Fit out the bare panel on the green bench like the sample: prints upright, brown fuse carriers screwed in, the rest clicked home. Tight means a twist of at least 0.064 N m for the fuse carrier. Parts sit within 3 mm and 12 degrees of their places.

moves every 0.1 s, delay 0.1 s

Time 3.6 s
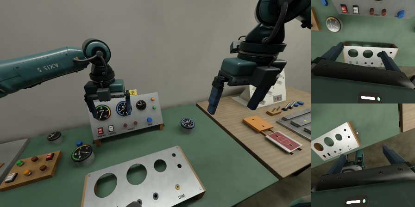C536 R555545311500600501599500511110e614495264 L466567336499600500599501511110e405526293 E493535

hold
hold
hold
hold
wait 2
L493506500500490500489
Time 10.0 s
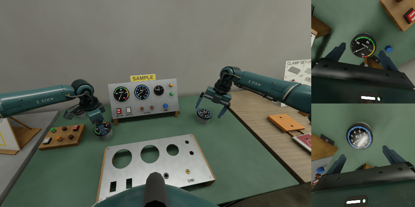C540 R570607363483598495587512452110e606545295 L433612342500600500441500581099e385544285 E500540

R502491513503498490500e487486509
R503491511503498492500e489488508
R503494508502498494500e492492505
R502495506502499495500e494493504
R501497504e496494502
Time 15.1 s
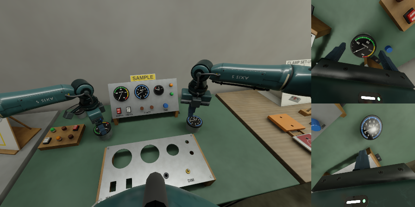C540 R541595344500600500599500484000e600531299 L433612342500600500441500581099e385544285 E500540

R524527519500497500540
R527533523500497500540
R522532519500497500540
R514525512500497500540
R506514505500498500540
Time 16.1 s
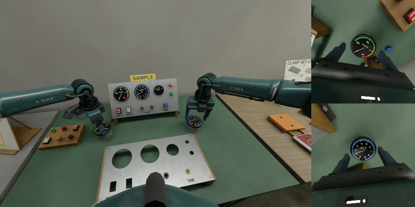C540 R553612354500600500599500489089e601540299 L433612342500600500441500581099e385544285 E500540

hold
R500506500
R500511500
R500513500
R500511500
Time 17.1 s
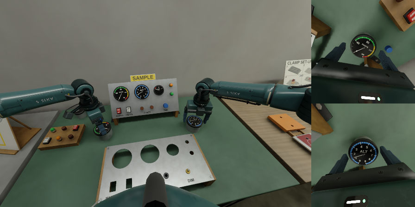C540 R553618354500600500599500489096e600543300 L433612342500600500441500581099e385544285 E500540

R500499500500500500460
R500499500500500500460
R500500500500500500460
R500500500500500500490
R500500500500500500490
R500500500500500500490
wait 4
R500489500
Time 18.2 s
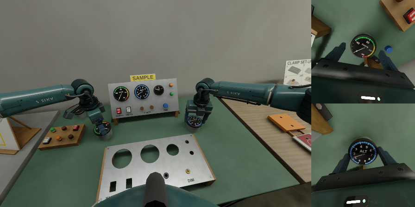C540 R553618354500600500599500489083e600543300 L433612342500600500441500581099e385544285 E500540

R499477499
R492463495501497500500
R483456487500494500500
R470456476500491500500e498477500
R460463467500488500500e494478502
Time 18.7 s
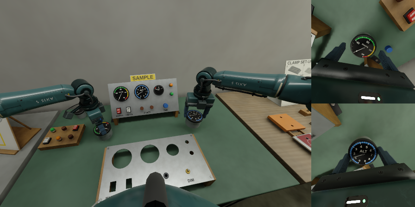C540 R549602351500600500600500495083e601537299 L433612342500600500441500581099e385544285 E500540

R452471461500486500500e487481506
R449477459499486500500
R448483458499486500500
R447487457500486501500
R447492457500486501500
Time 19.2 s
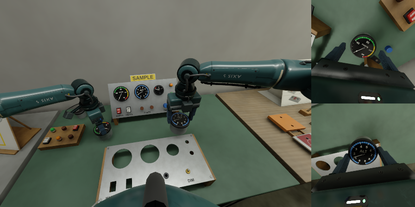C540 R524590330501600500598499519083e594528302 L433612342500600500441500581099e385544285 E500540

R447497457500486501500
R450505459500486500500e458499514
R454513462500486500500e457502512
R468518474499488500500e468505508
R483519486499492501500
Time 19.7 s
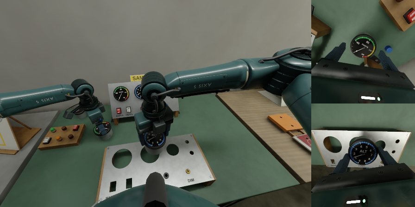C540 R498592309500600500590499543083e574527309 L433612342500600500441500581099e385543285 E500540

R494512495500496501500
hold
hold
hold
R500502501
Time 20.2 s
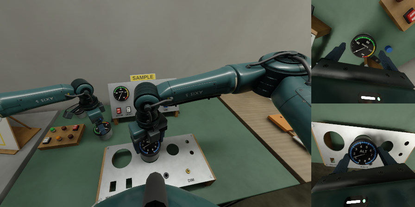C540 R495596307500600500588500548083e569529310 L433612342500600500441500581099e385543285 E500540

R499504501
R499506501
R500506500
R501507500
R500508500
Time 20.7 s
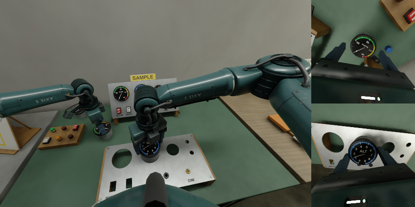C540 R495599307500600500588500548083e569530311 L433612342500600500441500581099e385543285 E500540

R500510500
R500512500
R500514500
R500514500
R500514500
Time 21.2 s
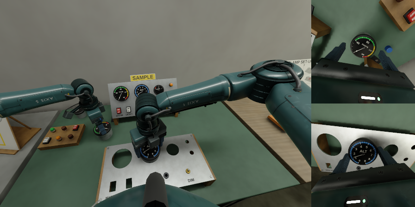C540 R495606307500600500588500548083e568534311 L433612342500600500441500581099e385543285 E500540

R500513500
R500512500
R500511499
R500510500
R500514500
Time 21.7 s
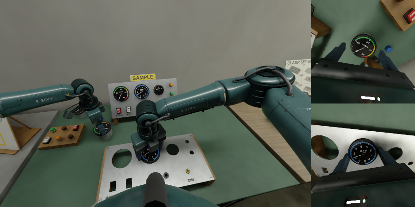C540 R495611308500600500588500548083e567537312 L433612342500600500441500581099e385544285 E500540

R500515500
R500513500
R500506500
R500499500
R500497500
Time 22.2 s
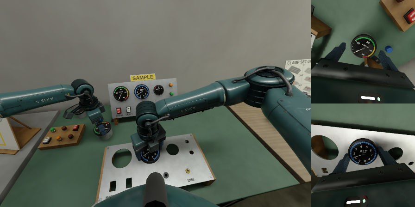C540 R495611308500600501588499548083e567537312 L433612342500600500441500581099e385544285 E500540

hold
hold
hold
R500499500500500500500
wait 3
R500500500500500500511
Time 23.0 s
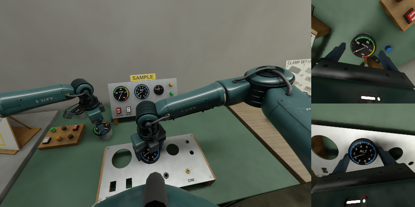C540 R495611307500600501588499548083e567537311 L433612342500600500441500581099e385543285 E500540

hold
hold
hold
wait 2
R500492500 L501505501500500500497
R502484502499500500500 L501511502500500500497
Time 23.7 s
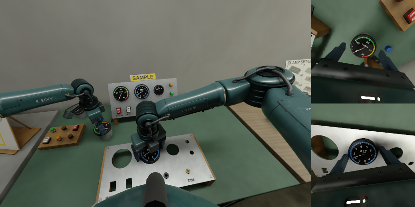C540 R495611307500600501588499548094e567537311 L433612342500600500441500581099e385543285 E500540

R514481510499503500500 L501513501
R527482519500507500500 L501510500
R541483529500511500500 L501507500
R549485534500514500500 L500505500501500500460
R554487539500515500500 L499503500500500500460
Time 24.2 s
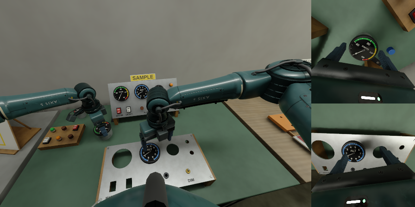C540 R505602314500600500592500540094e578533309 L434617342500600500441500581096e386546286 E500540

R554489538500515500500 L499500500500500500460
R554490539499516500500 L500500500500500500490
R553490538500516499500 L500500500500500500490
R554490539500516499500e524495484 L500500500500500500490
R554491539500515499500
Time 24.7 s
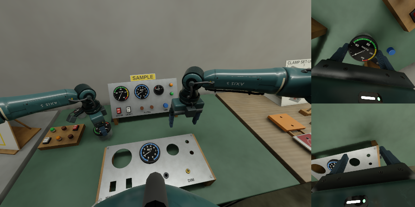C540 R533596334500600499599501513094e599531300 L434617342500600500441500581083e386546285 E500540

R555492539500516500500
R554493538500516500500
R554494538500515499500
R554495538500515499500
R552496537501515499500
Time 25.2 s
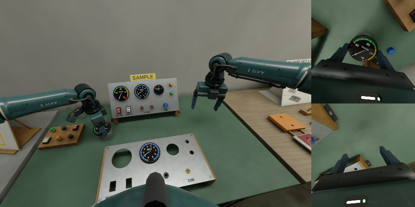C540 R562592354499600499599500485094e606531295 L434617342500600500441500581083e385546285 E500540

R548498534501515499500
R537501527500513499500
R524504518500509500500
R511503509
hold
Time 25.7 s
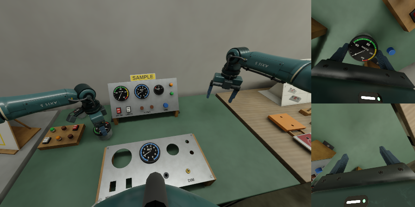C540 R584591369499600499592500462094e603533297 L434617342500600500441500581083e385546285 E500540

R500500501501500499500
hold
L500499500
L500494500
L501487500500501500500
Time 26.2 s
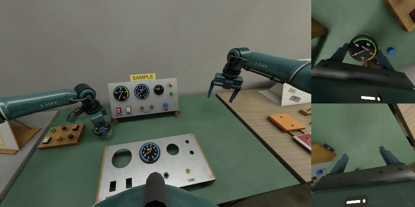C540 R585591370500600500592500461094e603533298 L434617342500600500441500581083e386546285 E500540

L503475497500509500500
L508465492500520500500
L517459481500532500500
L527460469500541500500
Re500501500 L534466461500545500500e500485500
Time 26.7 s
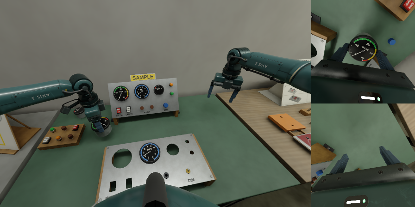C540 R585591370500600500592500461094e603533298 L437604338500600500464500593083e384541284 E500540

Re499497501 L538473456499546500500e504487504
L542481453499547500500e508492509
L542488452500547500500e513493513
L540497454500547500500
L537505458499545500500
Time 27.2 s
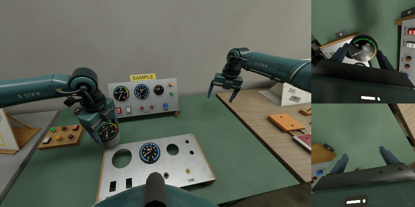C540 R585591370500600500592500461094e603533298 L456591316500600500544500590083e387535287 E500540

L527512469499537499500
L515514482500527499500
L506510492500515499500
hold
hold
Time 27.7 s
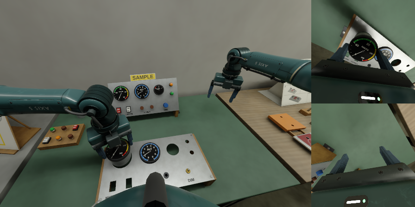C540 R585591370500600500592500461094e603532298 L468596302500600500586500550083e393538293 E500540

hold
L500502501
L500505501
L500506500
L500506500
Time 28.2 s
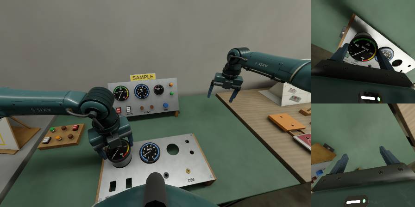C540 R585591370500600500592500461094e603532298 L468598302500600500587500550083e393538293 E500540

L500507500
L500508500
L500511500
L500513499
L500514499
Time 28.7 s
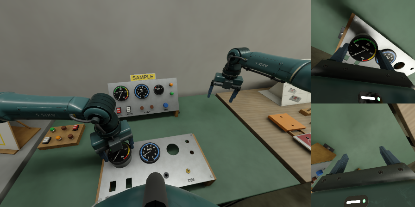C540 R585591370500600500592500461094e603532298 L468603302500600500587500550083e393541293 E500540

L500513500
L500514500
L500513500
L500512500e502503501
L500511500
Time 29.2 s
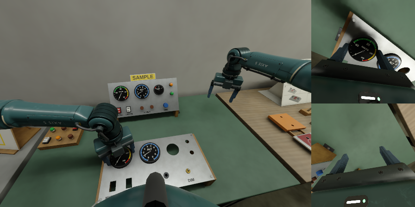C540 R585591370500600500592500461094e603532298 L468610302500600500586500550083e393545293 E500540

L500510500
L500514500
L500515499
L500513499
L500506499
L500499500
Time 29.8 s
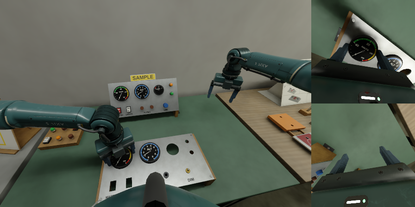C540 R584591370500600500592500461094e602533298 L468611303500600500587500550083e394545294 E500540

L500497500
hold
hold
hold
L500499500500500500500
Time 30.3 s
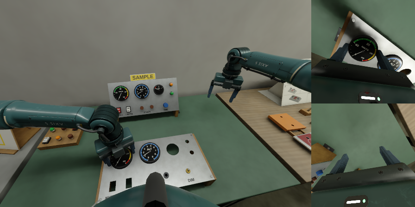C540 R585591370500600500592500461094e603532297 L468611302500600500587500550083e394545293 E500540

hold
hold
hold
L500500500500500500511
hold
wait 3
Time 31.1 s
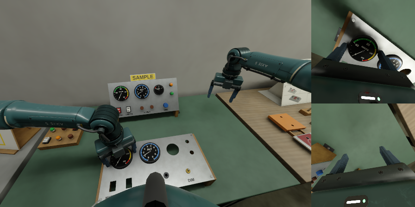C540 R585591370500600500592500461094e603532298 L468611303500600500587500550094e394545294 E500540

hold
L500492500
L497484500
L486479504500497500500
L472481509499494500460
L456486515500491500460
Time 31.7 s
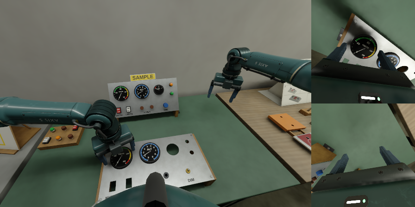C540 R584591370500600500592500461094e602532298 L466606303500600500586500551094e391542292 E500540

L444492518500489500460
L438497520500488500460
L437500521500487501460
L438503520500487501466
L438504520500487501500
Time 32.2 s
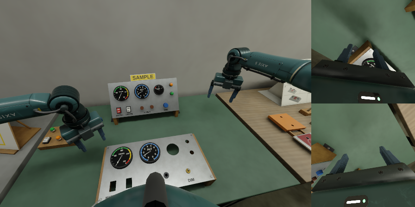C540 R585591370500600500592500461094e603533298 L438601312501600500574500567057e375541271 E500540

L438506520500488501500
L438508521500488501500
L439510520500488501500
L439512520500487500500e496499491
L442515519500487500500
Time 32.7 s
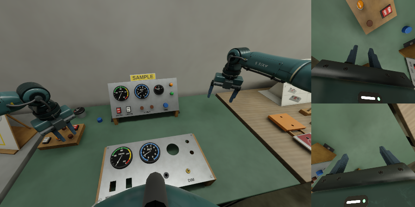C540 R585591370500600500592500461094e603532298 L406605323500600499557501582032e369542257 E500540

L448518517500488501500
L463520512500490501500
L478517507501493501500
L491510503501496501500
hold
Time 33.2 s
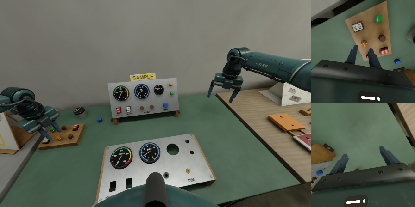C540 R585591370500600500592500461094e603532298 L383613330501600499541501591032e370543257 E500540

hold
hold
hold
L502506501500500500497
L503512502
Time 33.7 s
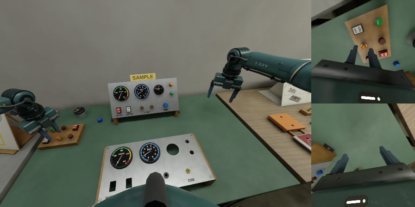C540 R585591370500600500592500461094e603532298 L383614330500600500539500592032e370543257 E500540

L502514501
L500512500
L500508500
L500505500
hold
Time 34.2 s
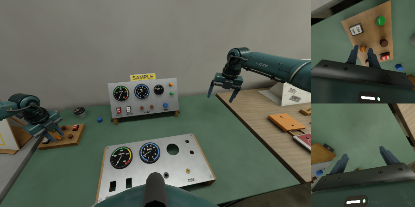C540 R585591370500600500592500461094e603532298 L383620331500600500539500592029e370544259 E500540

L500501500
L500500500500500500471
hold
hold
hold
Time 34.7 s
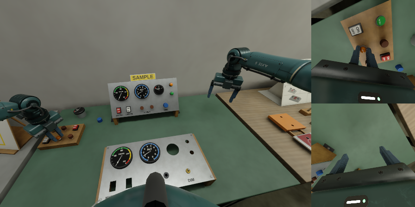C540 R585591370500600500592500461094e603532298 L383621331500600500539500592017e370544259 E500540

hold
hold
L500493500
L500485500
L500475500
L504469500
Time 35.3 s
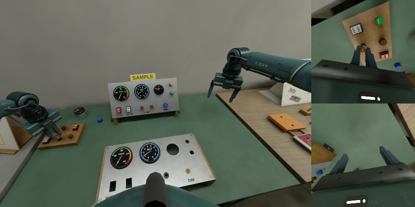C540 R585591370500600500592500461094e603532298 L383617331500600500539500592016e370544259 E500540

L521469499
L541473498
L556480497e503494512
L564485496e506494518
L566489495500500499500e508496523
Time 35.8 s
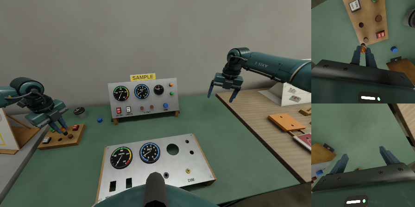C540 R585591370500600500592500461094e602533298 L401603330499600500539500592016e370541260 E500540

L567491495e513497528
L566493495e517495532
L566493496
L566494496
L567494495500499499500
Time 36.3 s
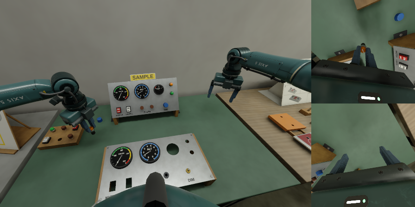C540 R585591370500600500592500461094e603532298 L436598327499600500539500592016e378538275 E500540

L566496495
L566496495
L567497496e545497539
L566497496e548496535
L567498496e553496532
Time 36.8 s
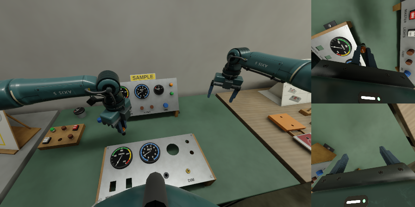C540 R584592370500600500592500461094e603533298 L470597324500600500539500592016e397538296 E500540

L566498495
L567498496500500499500
L566500496
L567501496
L567503496
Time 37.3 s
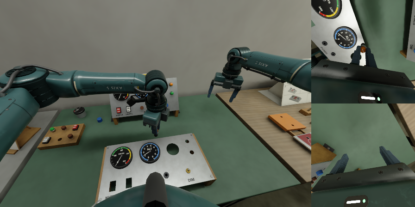C540 R585591370500600500592500461094e603532298 L505595322500600500538500592016e427537310 E500540

L564506496
L559508496
L543511497
L527512499
R499500500 L511508501
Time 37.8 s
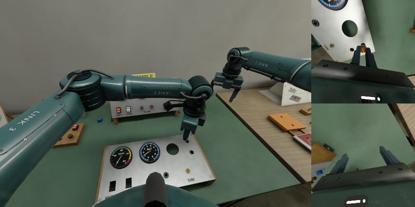C540 R584591370500600500592500461094e602532298 L533599319500600500538500592016e457539311 E500540

L503503501
hold
hold
L500502500
L501505500
L501507500
